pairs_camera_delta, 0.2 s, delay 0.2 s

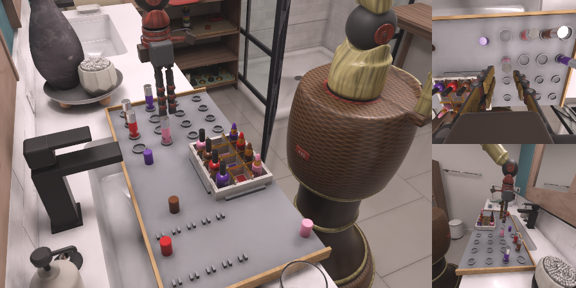R -136 -109 924, 1 78 62, -38 -57 72, 41. Base. Camera 648, 0 -78 -63

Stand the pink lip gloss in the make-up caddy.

position x=-6 y=+9 z=+14 rotation rx=+0.3 ry=-0.3 rz=+0.3 | base forward=+0 left=+0 turn_left=+0.0
